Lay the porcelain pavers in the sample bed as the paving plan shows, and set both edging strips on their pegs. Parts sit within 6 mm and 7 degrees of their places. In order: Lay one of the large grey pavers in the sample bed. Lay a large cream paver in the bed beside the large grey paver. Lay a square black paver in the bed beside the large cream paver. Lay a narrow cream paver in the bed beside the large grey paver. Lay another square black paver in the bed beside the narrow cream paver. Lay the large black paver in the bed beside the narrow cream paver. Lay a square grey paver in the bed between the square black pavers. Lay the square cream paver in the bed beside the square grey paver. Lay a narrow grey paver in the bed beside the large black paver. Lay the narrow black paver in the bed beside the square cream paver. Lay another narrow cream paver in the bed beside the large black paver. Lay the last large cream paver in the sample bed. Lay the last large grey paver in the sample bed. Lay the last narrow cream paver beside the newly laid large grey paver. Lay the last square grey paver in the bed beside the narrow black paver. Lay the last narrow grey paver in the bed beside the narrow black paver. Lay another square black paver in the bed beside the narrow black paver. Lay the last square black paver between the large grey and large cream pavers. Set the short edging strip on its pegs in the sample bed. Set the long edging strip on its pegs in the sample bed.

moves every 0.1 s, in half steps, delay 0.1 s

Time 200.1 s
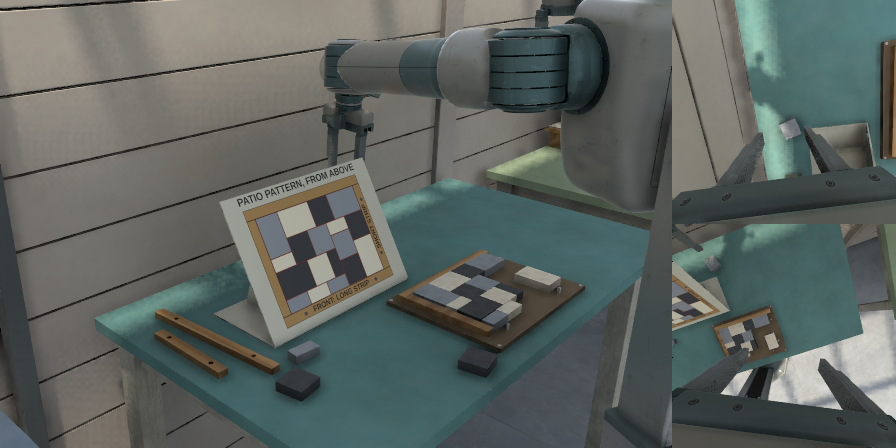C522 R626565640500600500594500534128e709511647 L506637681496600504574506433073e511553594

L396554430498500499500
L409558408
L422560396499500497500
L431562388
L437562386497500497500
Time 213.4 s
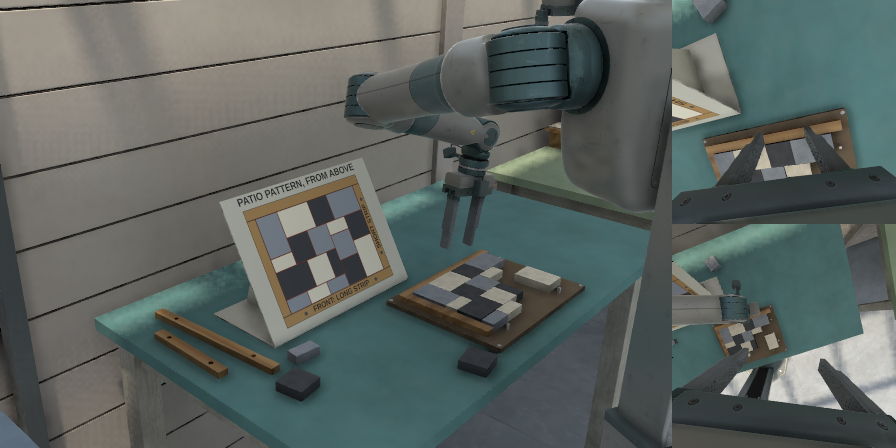C522 R626565640500600500594500534128e709511647 L572665639486599491577517562073e520569595

L416498587511546499500
L412498592511546499500
L410500593511548497500
L410500593512548495500
L408500591512548495500
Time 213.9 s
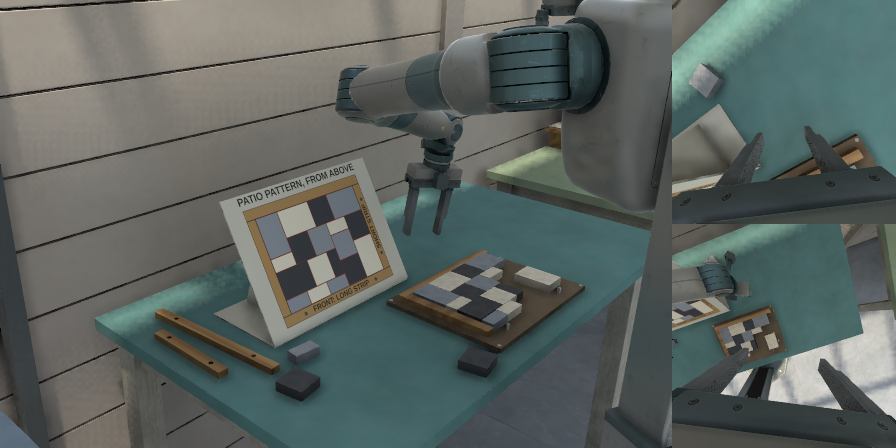C522 R626565640500600500594500534128e709511647 L554665659486599503593512534073e516566594

L407500590512548495500
L402500584510548495500
L399500581510548495500
L392502571509548492500
L388504557509548492500
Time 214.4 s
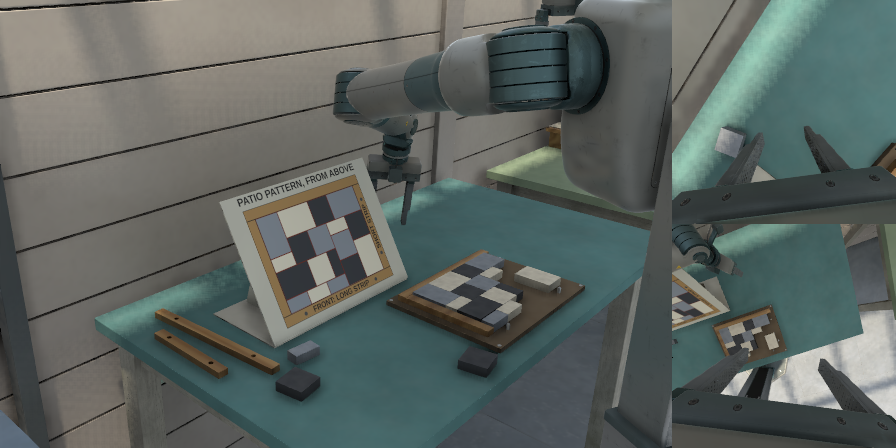C522 R626565640500600500594500534128e709511647 L534666678494599513600507500073e515567593

L380504527509546492500
L382506496509546492500
L391508461509544492500
L409508438506542494500
L435508433504530495500
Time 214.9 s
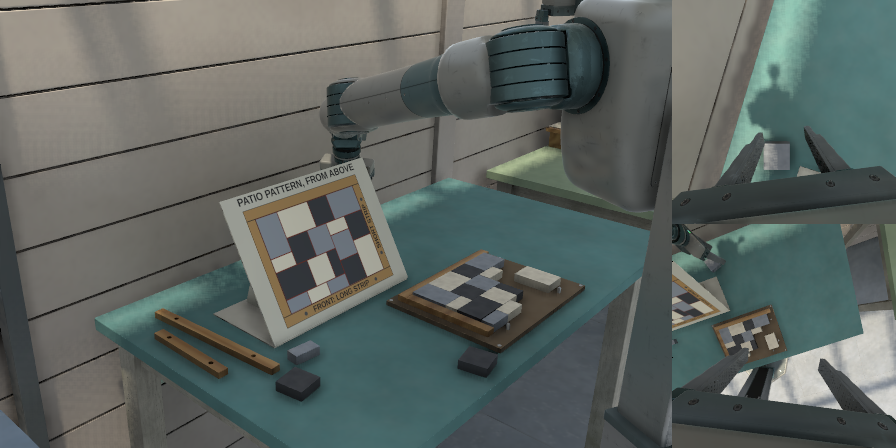C522 R626565640500600500594500534128e709511647 L510667681505598518594501467073e511571589

L457506444503518497500
L479502466
hold
L502498494
hold
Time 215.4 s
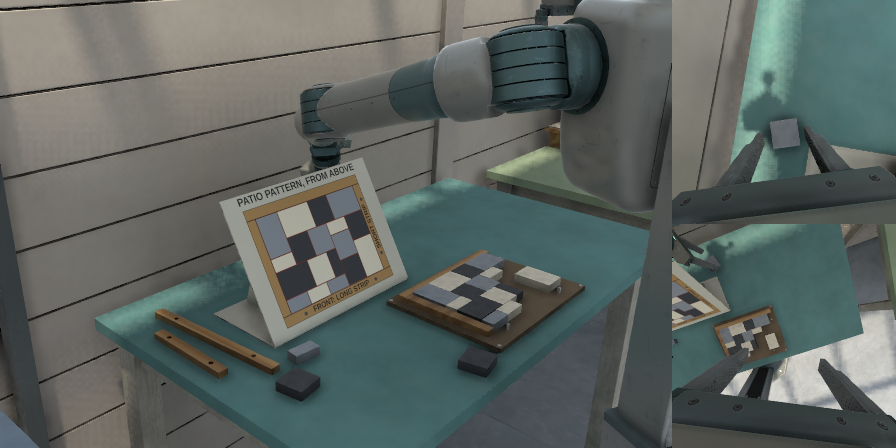C522 R626565640500600500594500534128e709511647 L502669672509598519590500457073e500572579

hold
hold
hold
hold
hold
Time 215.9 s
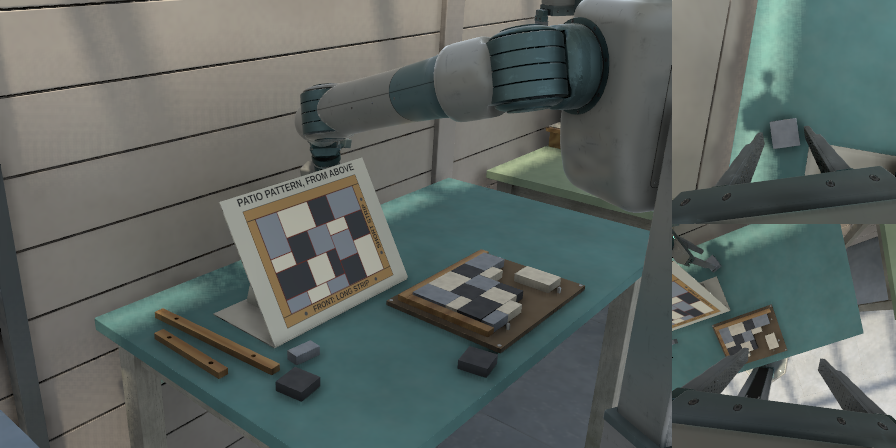C522 R626565640500600500594500534128e709511647 L502669672509598519590500457073e500572579

L503496497
hold
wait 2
L501518496
L501538496
L503552497
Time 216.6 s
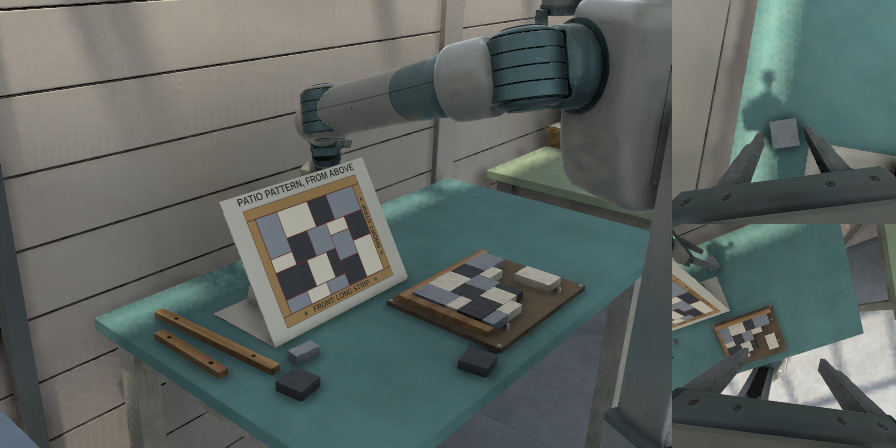C522 R626565640500600500594500534128e709511647 L502669672509598519590500457073e500572579

L503546499
L503532499
L501520496
hold
L501502496
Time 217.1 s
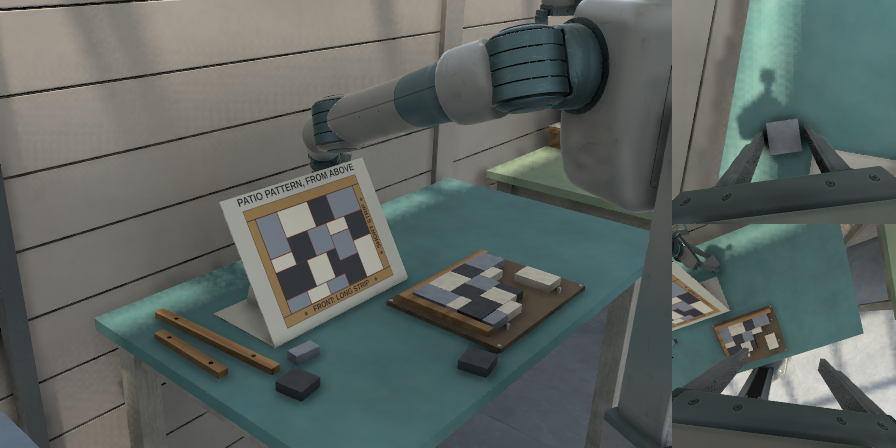C522 R626565640500600500594500534128e709511647 L502678672509598519590500457073e505578581

hold
L501498496500500500460
L501496496500500500460
L501496496500500500460
L501496496500500500490
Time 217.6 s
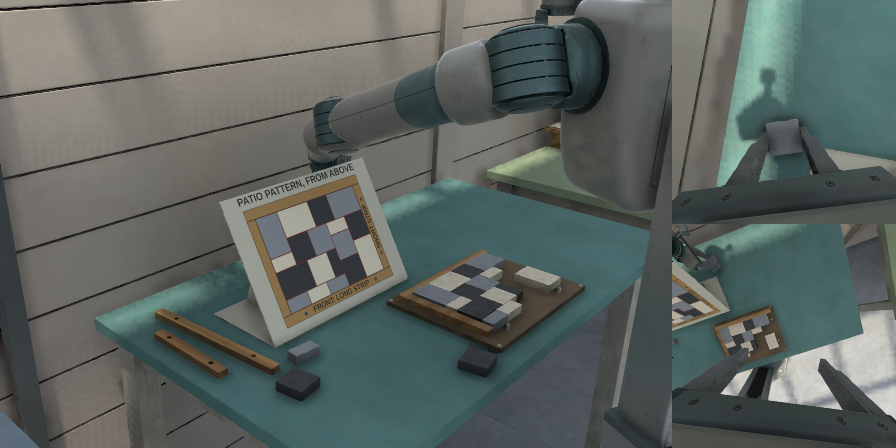C522 R626565640500600500594500534128e709511647 L502679672509598519590500457056e505578581

L501496496500500500490
L501496496500500500490
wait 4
L503472497
L504446499
L513420512
L529416528
L556438549
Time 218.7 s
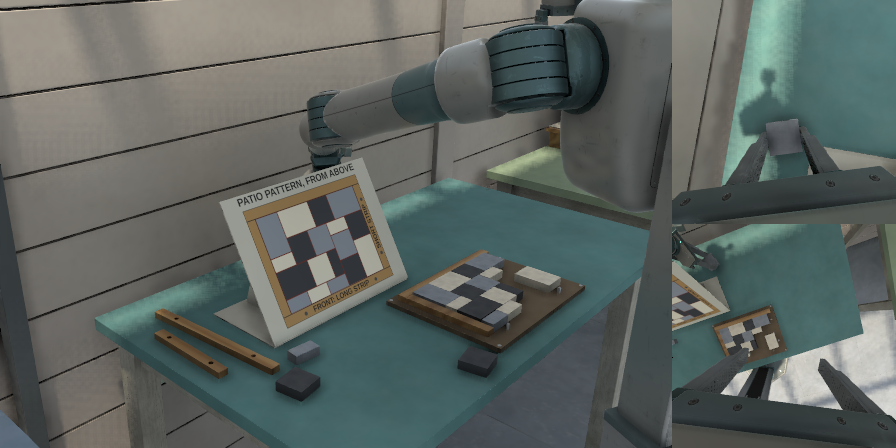C522 R626565640500600500594500534128e709511647 L502673673509598519590500457056e502574580

L581466563
L609488553500504500500
L624496531501506503500
L631496491501510503500
L627496456502510501500
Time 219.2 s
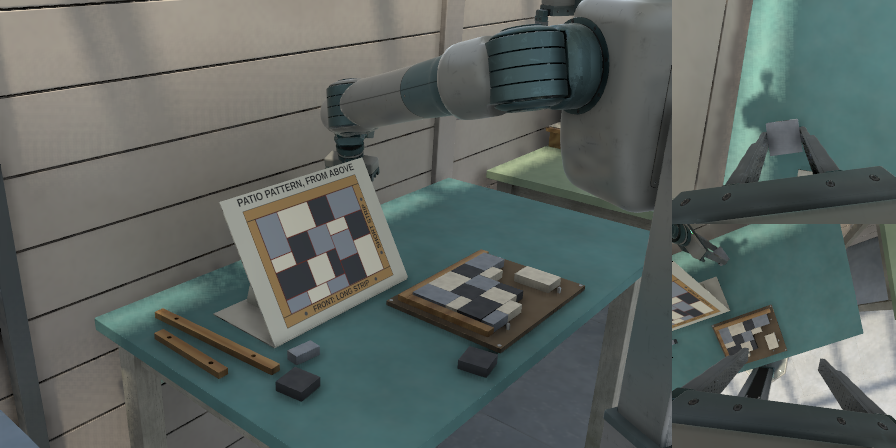C522 R626565640500600500594500534128e709511647 L519665684509598518589500455056e512571590

L617496428501510498500e466488481
L611496413499510497500
L603496405499512497500
L601496398499512497500
L598498395499512497500
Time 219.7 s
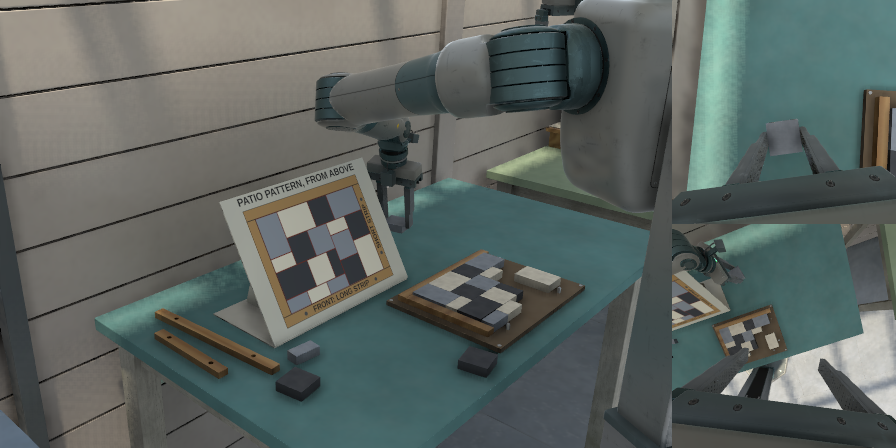C522 R626565639500600500594500534128e709511647 L544665671510598519586501449056e505568586

L597496392498510499500
L596496394498510499500
L594496393498510499500
L596498394499512497500e503510499
L596498394498512499500
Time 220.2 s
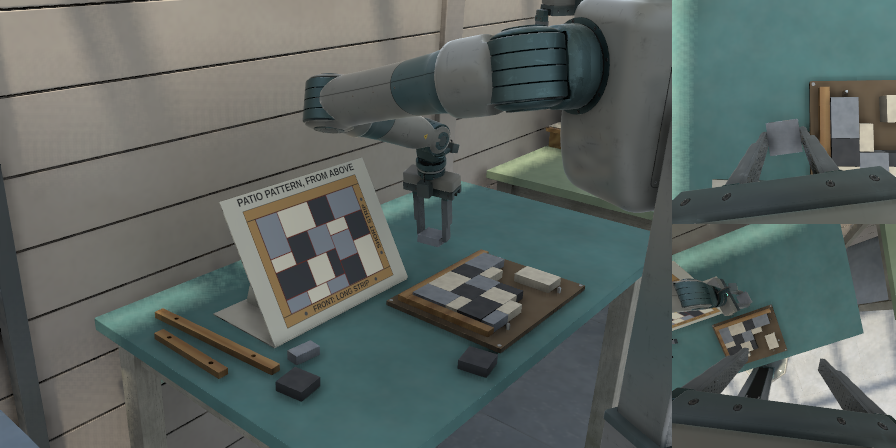C522 R626565640500600500594500534128e709511647 L565665649511598518582501442056e500568582

L598498397500512500500
L601500400500510500500
L602500402500510500500
L602502402498510499500e541530521
L598502407498510499500
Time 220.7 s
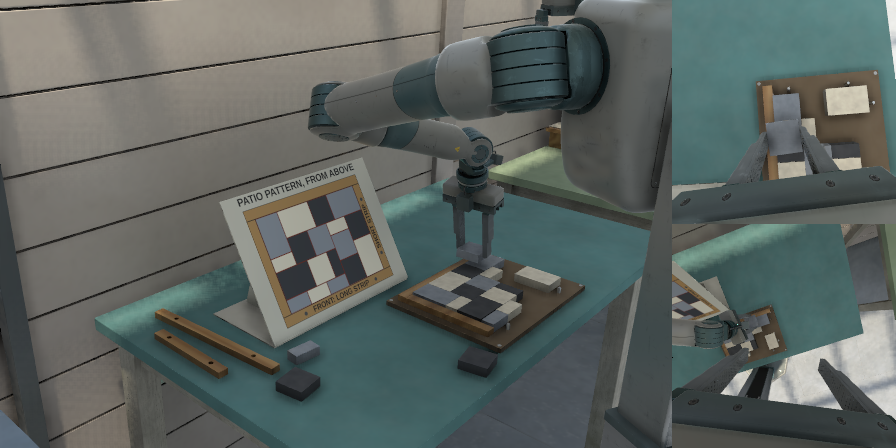C522 R626565640500600500594500534128e709512647 L586665628513598517577501436056e504573583

L587506416499508497500
L569512436
L547518456
L525514474500502500500
hold
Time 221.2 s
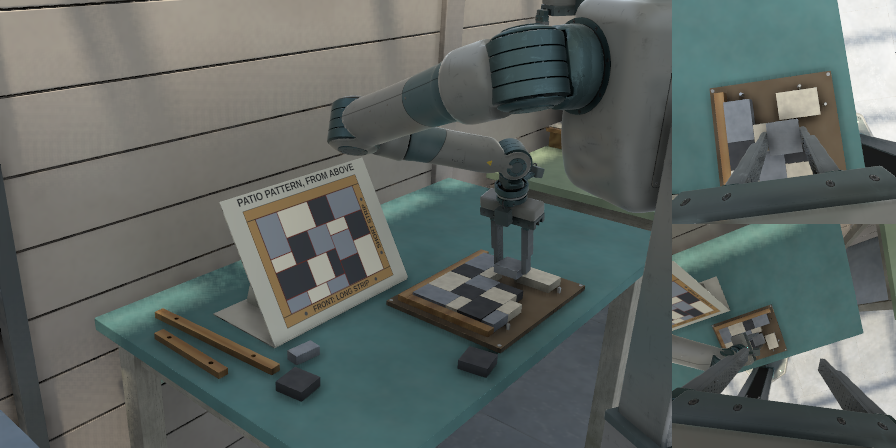C522 R626565640500600500594500534128e709512647 L603667612514598516574500432056e513580586

hold
hold
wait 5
L499500497
hold
L499500497
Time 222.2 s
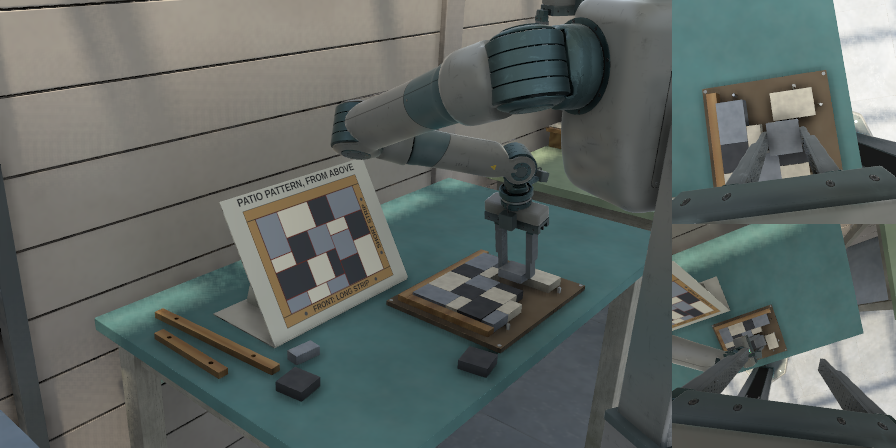C522 R626565640500600500594500534128e709512647 L604668611514598515573500432056e514581586

hold
hold
L499512497500498500500
L497524497
L495534494
L495532494e501514492
